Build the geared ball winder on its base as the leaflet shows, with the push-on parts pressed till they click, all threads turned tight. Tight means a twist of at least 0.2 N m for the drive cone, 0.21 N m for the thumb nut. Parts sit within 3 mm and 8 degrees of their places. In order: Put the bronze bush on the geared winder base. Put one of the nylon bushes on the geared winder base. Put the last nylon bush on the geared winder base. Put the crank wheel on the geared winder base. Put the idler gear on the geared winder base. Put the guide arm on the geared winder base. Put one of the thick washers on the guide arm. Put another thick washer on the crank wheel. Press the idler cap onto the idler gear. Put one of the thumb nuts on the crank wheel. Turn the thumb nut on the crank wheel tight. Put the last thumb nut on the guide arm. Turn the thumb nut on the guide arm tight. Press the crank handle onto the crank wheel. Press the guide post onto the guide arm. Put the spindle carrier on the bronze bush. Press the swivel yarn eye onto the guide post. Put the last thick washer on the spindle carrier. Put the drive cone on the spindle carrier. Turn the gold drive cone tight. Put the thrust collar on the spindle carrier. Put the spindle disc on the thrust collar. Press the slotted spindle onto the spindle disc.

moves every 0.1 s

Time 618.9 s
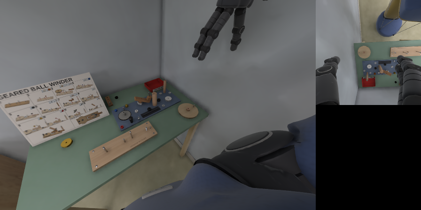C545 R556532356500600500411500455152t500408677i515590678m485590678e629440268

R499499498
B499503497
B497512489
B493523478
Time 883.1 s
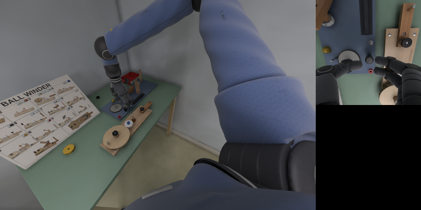C545 R442624380500600500581500442028t500474658i515525660m485525660e541493386

hold
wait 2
R500505498m500499500
R500513498
R500519498t500500501
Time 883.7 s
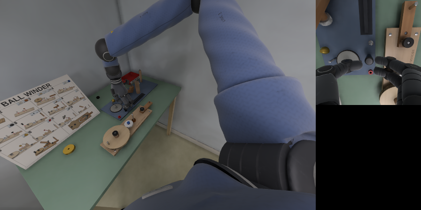C545 R442627380500600500581500441028t500474658i515525660m485524660e541495387

R500520498500499500500
R500516498
R499511498
R499505499
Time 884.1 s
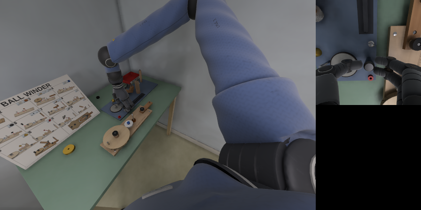C545 R442634380500600500582500442028t500474659i515525660m485524660e539499389

R500501499
hold
hold
Rt500504500i500496500m500496500
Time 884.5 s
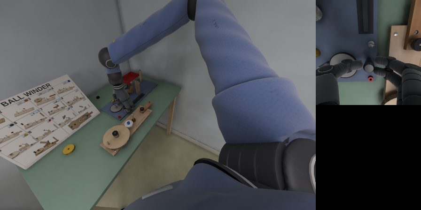C545 R442635380500600500582500442028t500474659i515525660m485524660e539500389

Rt500511500i500489500m500489500
Rt500502499i500498499m500499499
Rt500501500i500498500m500498500
Rt500499499i500499499m500499499
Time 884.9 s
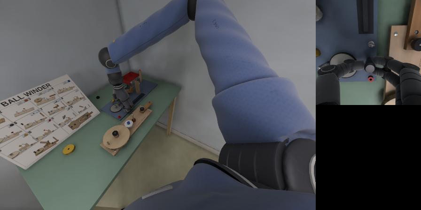C545 R442635380500600500582500442019t500479659i515520660m485520660e539500389

Rt500502498i500496499m500495499
Rt500505497i500494498m500494498
hold
Rt500505498m500495498
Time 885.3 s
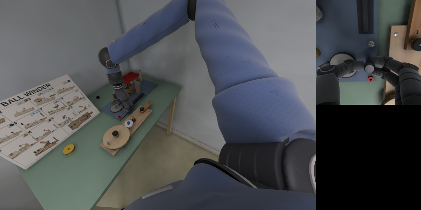C545 R442635380500600500582500442015t500480658i515517659m485517659e539500389

hold
hold
R499492499t500505498i500496498
R499484498
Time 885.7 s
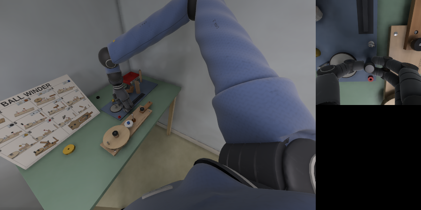C545 R442635380500600500582500442014t500480658i515517659m485517659e539499389

R498477493e503487495
R498473486e501483493
R496474473500499500500e497484492
R494479459500498500500e491487492
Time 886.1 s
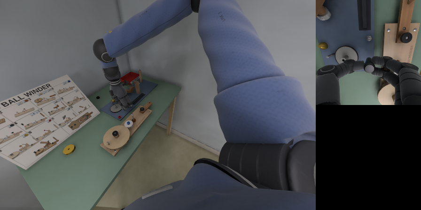C545 R441624374499600500582501443014t500480658i515517659m485517659e540492386

R492484447500498499500
R490485440499498500500
R490487436499498500500e477491492
R491487435499498500500e473489489
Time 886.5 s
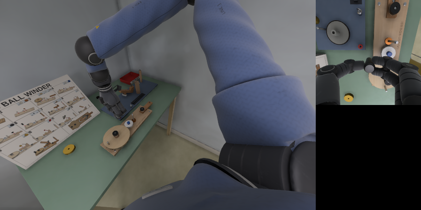C545 R438618351499600501583501445014t500480658i515517659m485517659e532487382

R491488436499498499500e471489489
R491488439499498500500e471491488
R492490446499498500500
R493492454499498500500
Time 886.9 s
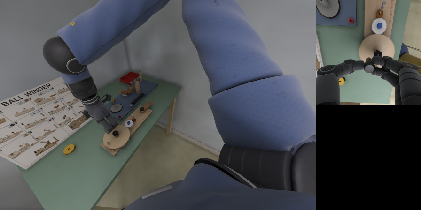C545 R435614326500600501585501447014t500480658i515517659m485517659e519481377

R494498463
R496504472499498500500
R498508484
R499509493
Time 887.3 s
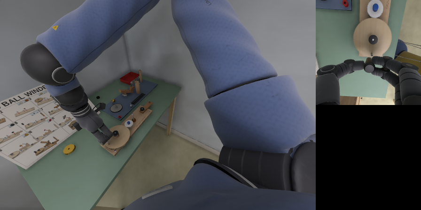C545 R433615315500600501586501450014t500480658i515517659m485517659e510482374

R499506498
hold
hold
hold
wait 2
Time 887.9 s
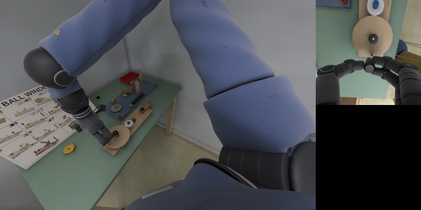C545 R433617314500600500586500450014t500480658i515517659m485517659e510483375

hold
R505502500499500500500e506501502
R509506501e509504506
R508509501499500500500
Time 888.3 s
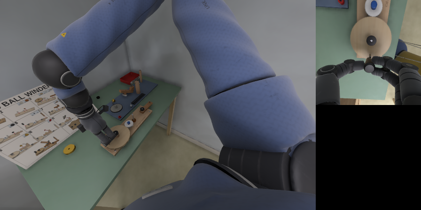C545 R435619315499600499586500450014t500480658i515517659m485517659e511484376

R505510499
R502508499
R500505498
R499503498
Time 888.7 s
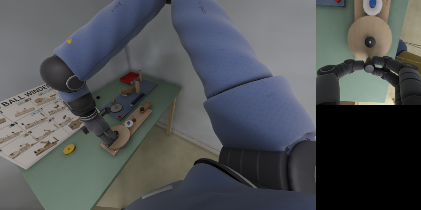C545 R436622315500600498586500450014t500480658i515517659m485517659e511487377

R500503499
R500502499
hold
hold
hold
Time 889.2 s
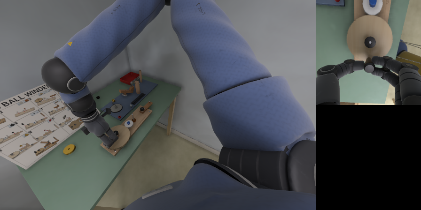C545 R436623315500600498586500450014t500480658i515517659m485517659e510488378

R499504499t500508497i500492497m500491496
R499509499t500514494i500488495m500487494
R499510499t500514493i500488494
R499508499t500515493i500488494m500487494
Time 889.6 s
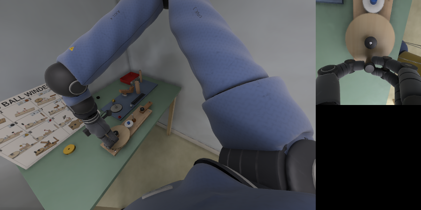C545 R436627315500600498586499450012t500481658i515516659m485516659e509490379

R499506499t500514493
R500504499
R500503499i500487494m500486493
R500503499
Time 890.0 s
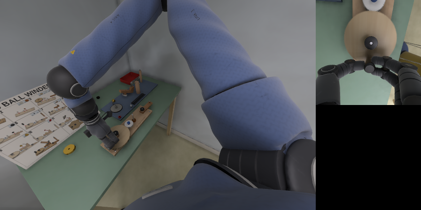C545 R436629315500600499586500450012t500481658i515516659m485516659e508492379

R500504499
R500506499
R500506499
R500507499
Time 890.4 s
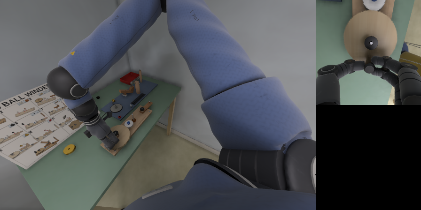C545 R435629315500600499586499450012t500481657i515515659m485516659e507492380

hold
hold
R500502499t500511495i500491496m500490496
R500499499t500504499i500497499m500496499e504499501
Rt500499500i500501500m500501500e504499501
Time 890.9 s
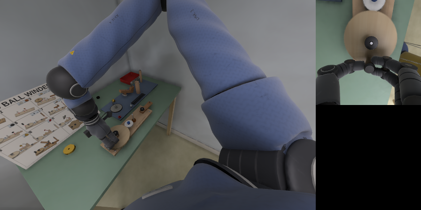C545 R435629315500600499586499450013t500481657i515516659m485516659e507492379

Rt500498500i500502500m500502500
Rt500497500i500503500m500503500
Rt500496501i500504500m500504500
Rt500494501i500507500m500507500
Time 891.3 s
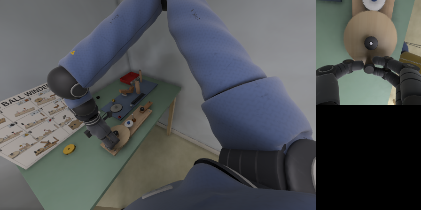C545 R436629315500600498586500450020t500477658i515519659m485520659e508492379

Rt500496501i500506501
Rt500499500i500504501
R500497499m500501501
R500492499
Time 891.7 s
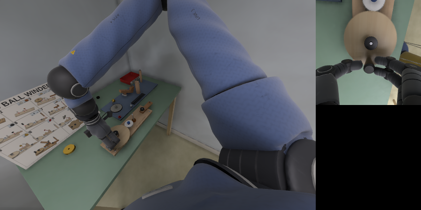C545 R436629315500600498586500450027t500474658i515524660m485525660e508491379

R499485499
R499476499
R500469499
R500462501e521476493
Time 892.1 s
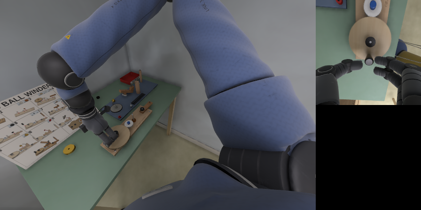C545 R436618315499600499586500450027t500475658i515524660m485524660e512486377

R500457507e526474492
R502461524e536480497
R506471542e542489503
R507484555e542499508
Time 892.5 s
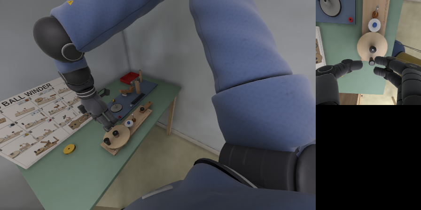C545 R438603328499600498586500450027t500475658i515524660m485524660e526477376

R508494562e537505509
R508500563e532508509
R508500563e528507508
R509500562
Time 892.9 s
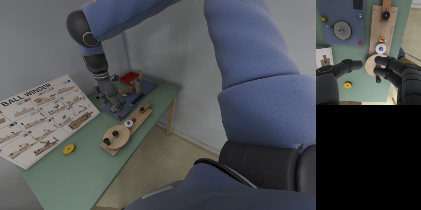C545 R441603355500600497586499450027t500475658i515524660m485524660e541479378

R509500563502500500500
R509500563
R509500564e513505503
R509500563
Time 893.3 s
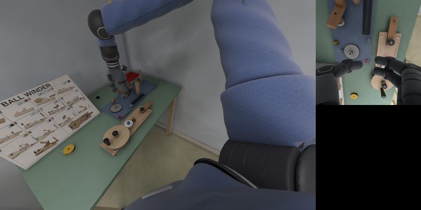C545 R445603382499600497586499450027t500475658i515524660m485524660e549482381

R508499563
R509500563
R509500564e498505503
R508500564503500499500
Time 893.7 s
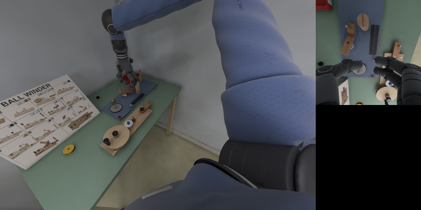C545 R449603409499600497586499450027t500475658i515524660m485524660e551485382

R508499563
R508499563
R509500564
R509500563e480511505
